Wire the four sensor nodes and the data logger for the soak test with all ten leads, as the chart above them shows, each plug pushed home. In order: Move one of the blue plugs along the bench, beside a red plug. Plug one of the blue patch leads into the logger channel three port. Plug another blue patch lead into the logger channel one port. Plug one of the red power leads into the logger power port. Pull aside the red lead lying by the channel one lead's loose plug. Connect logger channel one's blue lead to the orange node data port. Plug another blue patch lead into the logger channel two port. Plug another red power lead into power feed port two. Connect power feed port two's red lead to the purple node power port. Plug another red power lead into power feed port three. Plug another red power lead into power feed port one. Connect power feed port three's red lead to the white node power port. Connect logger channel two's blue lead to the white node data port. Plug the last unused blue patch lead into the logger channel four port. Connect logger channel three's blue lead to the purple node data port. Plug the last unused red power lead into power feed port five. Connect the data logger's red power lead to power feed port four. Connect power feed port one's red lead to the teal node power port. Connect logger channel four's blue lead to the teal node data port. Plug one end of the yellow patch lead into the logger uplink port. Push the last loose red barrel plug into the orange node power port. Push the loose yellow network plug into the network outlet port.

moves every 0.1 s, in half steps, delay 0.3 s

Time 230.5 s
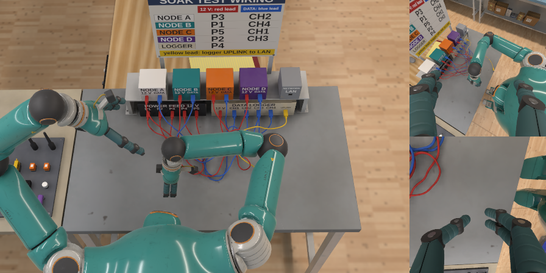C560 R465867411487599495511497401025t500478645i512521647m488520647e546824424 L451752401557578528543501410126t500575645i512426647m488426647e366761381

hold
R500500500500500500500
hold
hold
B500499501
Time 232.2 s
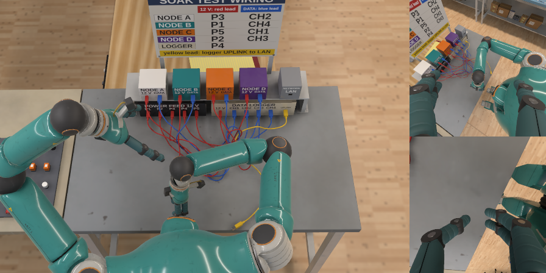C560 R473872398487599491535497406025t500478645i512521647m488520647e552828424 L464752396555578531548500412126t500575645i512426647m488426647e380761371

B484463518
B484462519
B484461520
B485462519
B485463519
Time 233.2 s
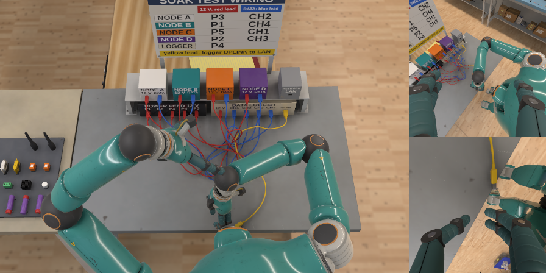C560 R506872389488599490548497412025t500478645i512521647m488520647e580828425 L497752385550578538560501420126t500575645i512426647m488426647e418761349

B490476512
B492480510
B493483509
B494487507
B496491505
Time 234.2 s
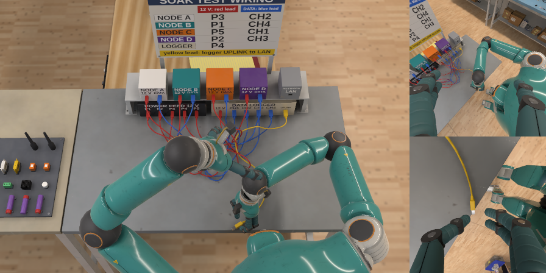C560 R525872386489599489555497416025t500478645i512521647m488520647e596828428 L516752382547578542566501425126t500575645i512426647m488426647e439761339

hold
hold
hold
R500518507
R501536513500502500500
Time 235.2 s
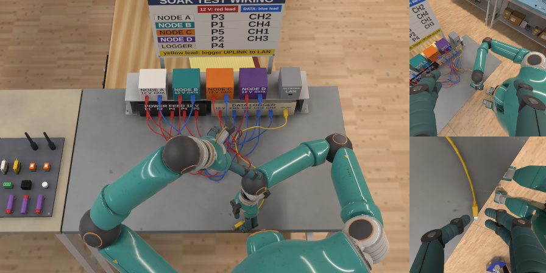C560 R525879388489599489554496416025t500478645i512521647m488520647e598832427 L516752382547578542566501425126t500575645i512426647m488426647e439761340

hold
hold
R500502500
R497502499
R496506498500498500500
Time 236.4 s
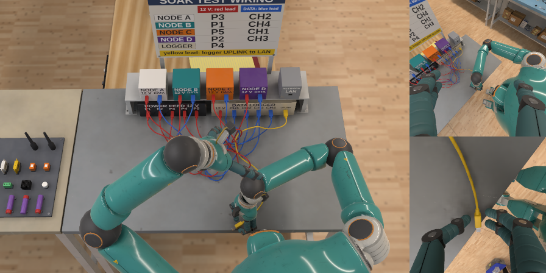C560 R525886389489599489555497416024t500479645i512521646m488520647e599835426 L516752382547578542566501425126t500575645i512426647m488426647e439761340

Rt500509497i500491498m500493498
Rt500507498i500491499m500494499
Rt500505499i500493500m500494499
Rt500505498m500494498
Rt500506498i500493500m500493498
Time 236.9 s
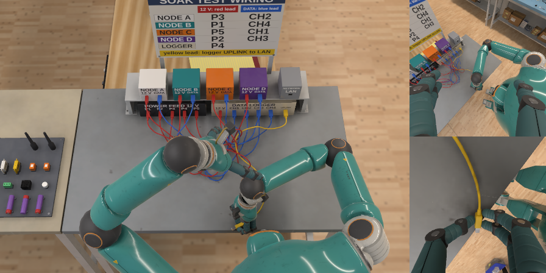C560 R524886388489599488555496416009t500488642i512515643m488513644e598836426 L516752382547578542566501425126t500575645i512426647m488426647e439761340

Rt500509496i500491498m500491497
Rt500517492i500485496m500485494
Rt500517491i500485495m500485493
Rt500518491i500484495m500484493
hold
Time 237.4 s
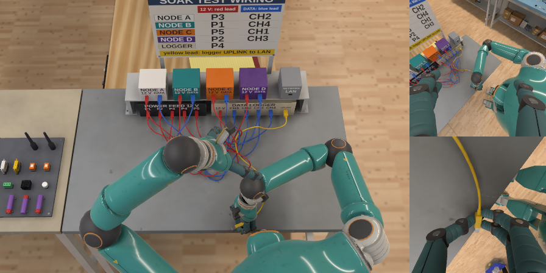C560 R525886388489599488555496416007t500489642i512514644m488511645e598836426 L516752382547578542566501425126t500575645i512426647m488426647e439761340

hold
R499490503m500483493
R499468503
R498446501t500516492i500486494m500485493
R500436500t500511495i500490496m500489495
R500442500
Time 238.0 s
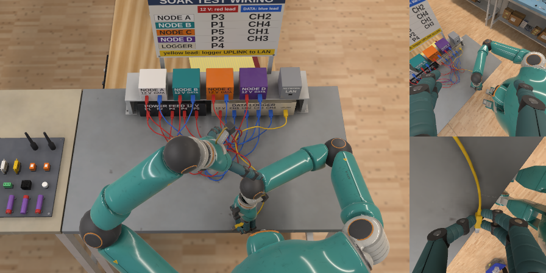C560 R525886388489599488555496416005t500490642i512513645m488511645e598835426 L516752382547578542566501425126t500575645i512426647m488426647e439761340

R500458500
R500478500
hold
hold
R500500500
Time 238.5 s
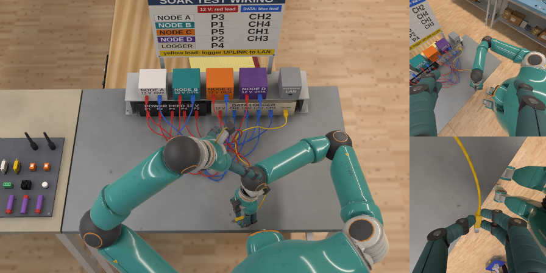C560 R524871388489599489555497416006t500489643i512513645m488511645e597827428 L516752382547578542566501425126t500575645i512426647m488426647e439761340

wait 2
R512492516496516498500
R528484532491532496500
R544474550484550494500
R557468564479566492500
R566464579471576495500
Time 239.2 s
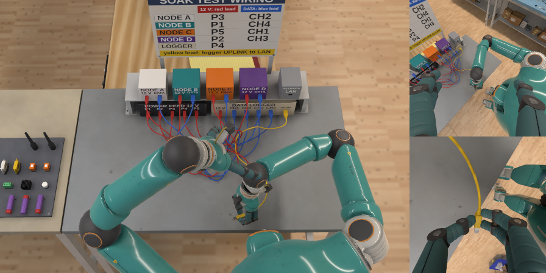C560 R526869391489599488547494412006t500489643i512513645m488511645e598826429 L516752382547578542566501425126t500575645i512426647m488426647e439761340

R573464589464580499500
R575470597457578506500
R577476600450574515500
R576482601449566525500t500514493i500488495m500487494
R574486602450564534500t500513494i500489496m500488495
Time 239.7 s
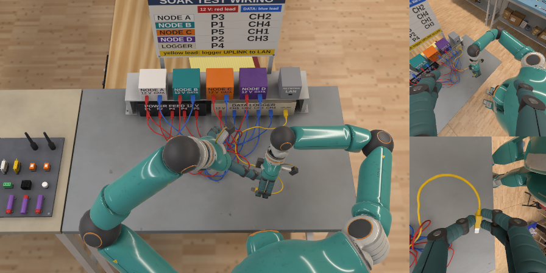C560 R543860410478593471485468407006t500489643i512513645m488511645e626822426 L516752382547578542566501425126t500575645i512426647m488426647e439761340

R571490602456562542500t500515492i500487495m500486494e586506434
R568494604460562549500t500518491i500485494m500485493
R558498610467558556500t500519490i500484493m500484492
R549506616471554563500t500520490i500483493m500483492e510608460
R537510611480548565500e472650468
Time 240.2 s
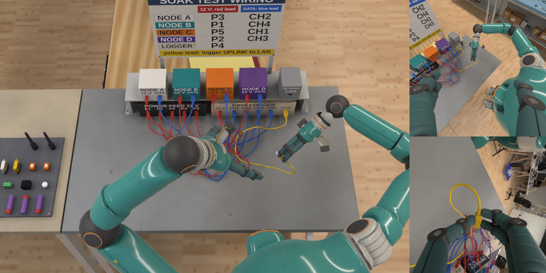C560 R563854437430561463457423453006t500489643i512513645m488511645e656823409 L516752382547578542566501425126t500575645i512426647m488426647e439761339

R530516607486542563500e438652477
R519512601494532551500e417610500
R507514590498522534500e414564526
R496504569500510519500
R493502549
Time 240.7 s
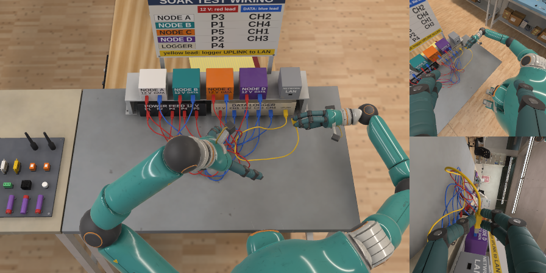C560 R575854468400504495496401483005t500489643i512512645m488511645e655850399 L516752382547578542566501425126t500575645i512426647m488426647e439761339

R493498526
Rt500514493i500487495m500487495
Rt500512495i500489496m500489496
Rt500512494
Rt500513494m500488495
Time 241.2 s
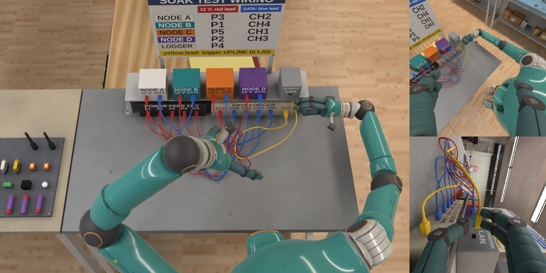C560 R576855483400492502507402483005t500489643i512512645m488511645e639856407 L516752382547578542566501425126t500575645i512426647m488426647e439761340

hold
R500500500
hold
R498500501500502500500
R494502509499508503500
R489504516499514506500
R489504521502514506500
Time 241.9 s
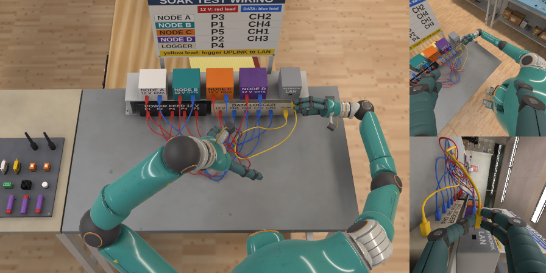C560 R575855483400493502507402483006t500489643i512513646m488511645e639856407 L516752382547578542566501425126t500575645i512426647m488426647e439761340

R492502521500510504500
R496502519499506503500
R498500515
hold
R500500504t500514493i500487494
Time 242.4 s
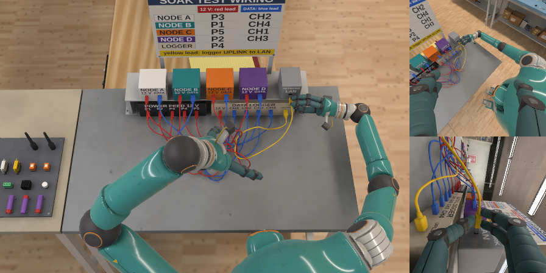C560 R573856487401488511509402483006t500489643i512513646m488511645e637859406 L516752382547578542566501425126t500575645i512426647m488426647e439761340

Rt500516492i500485494m500486494
Rt500519490i500483492m500484492
Rt500520489m500483492
R501500509i500483492
R500500514
R500500519
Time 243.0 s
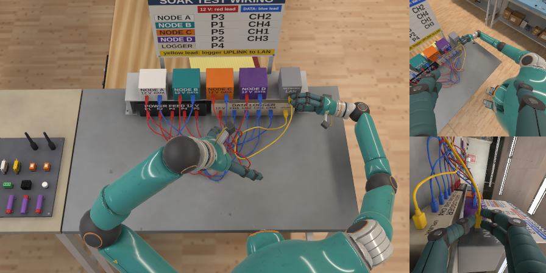C560 R573856489401488512510402483006t500489643i512512645m488511645e636858407 L516752382547578542566501425126t500575645i512426647m488426647e439761340

R500500519
R501500521
R501500521
R501500516
hold
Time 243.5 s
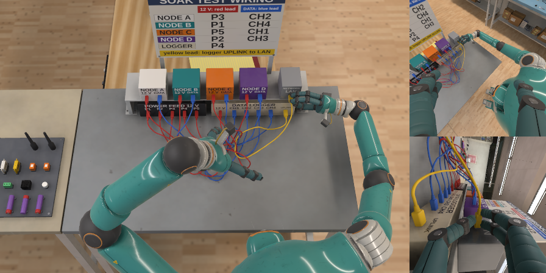C560 R573856490401488511510402483005t500489643i512513645m488511645e633856410 L516752381547578542566501425126t500575645i512426647m488426647e439761340

hold
hold
R502500511t500510496i500491497m500491497
R503500505t500499500i500499500m500499500
R507502503t500499500i500501500m500501500
R512502500t500498500i500502500m500502500
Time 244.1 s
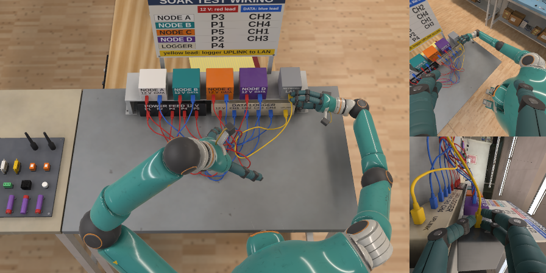C560 R573856491401488510510402483005t500489643i512513645m488511645e632855411 L516752381547578542566501425126t500575645i512426647m488426647e439761340

R525504491t500497500i500503500m500503500
R539502480501500497500t500491501i500507500m500510500
R546492464498500489500t500482501i500517500m500518500e564500462
R547480447495502482500t500481501i500517500m500519500e592492444
R547466428493502474500t500486501e610474431
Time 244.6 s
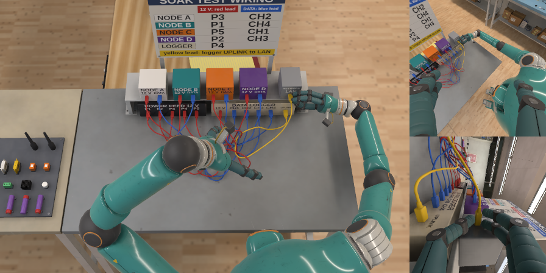C560 R576856491401488512510402483011t500486644i512516646m488514646e635857409 L516752382547578542566500425126t500575645i512426647m488426647e439761340

R545456417490502466500i500506500m500507500e615446427
R546448407490502459500e614414426
R549444398491502456500t500498500e607388423
R543448404490500459500t500499500e584382428
R535458417491500463500
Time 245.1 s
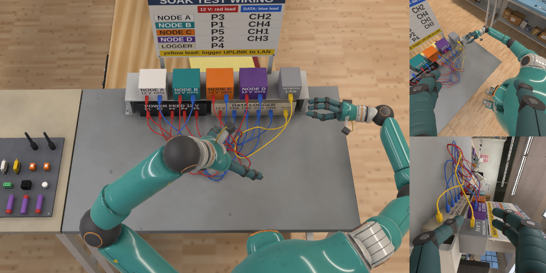C560 R588850475402509514489401488052t500465645i512534646m488534646e660851393 L516752382547578542566501425126t500575645i512426647m488426647e439761340

R527464438494500471500
R521476454494498480500
R513486475498498489500
hold
hold
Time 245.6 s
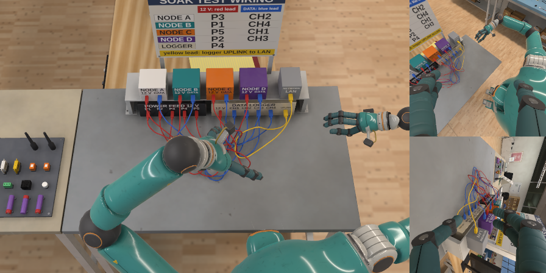C560 R599839451412545515454411497054t500464645i512535646m488535646e680823375 L516752382547578542566500425126t500575645i512426647m488426647e439761339

hold
hold
hold
hold
hold
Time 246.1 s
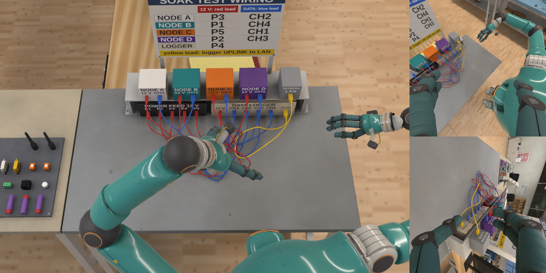C560 R601837448414550514449414497054t500464645i512535646m488535646e681821373 L516752382547578542566501425126t500575645i512426647m488426647e439761339

hold
hold
hold
hold
hold
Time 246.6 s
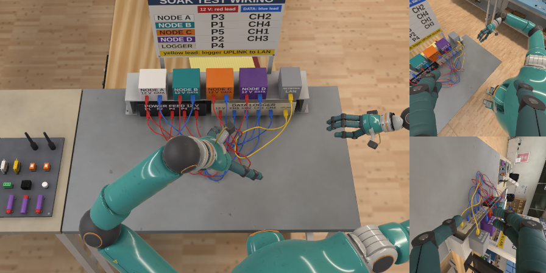C560 R601837448414550513450414497054t500464645i512535646m488535646e681821373 L516752382547578542566501425126t500575645i512426647m488426647e439761339

hold
hold
hold
hold
hold
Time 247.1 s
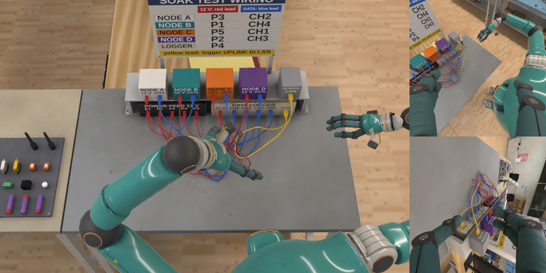C560 R601837448414550513450414497054t500464645i512535646m488535646e681821373 L516752382547578542566501425126t500575645i512426647m488426647e439761339

done
